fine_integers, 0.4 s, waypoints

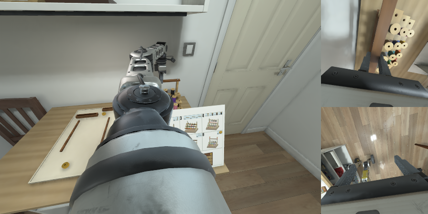R 387 -315 264, 0 0 -100, 0 -100 0, 110. L 181 782 221, -1 0 -100, -1 -100 0, 23. Base. Head 80 39. Camera 55 84 555, 13 77 -63, 98 -17 0
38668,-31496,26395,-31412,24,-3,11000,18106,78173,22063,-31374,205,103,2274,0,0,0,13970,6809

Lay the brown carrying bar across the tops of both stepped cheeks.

38671,-31469,26404,-31416,23,0,11000,18106,78173,21863,-31374,205,103,3774,-18,-1,0,13948,6807
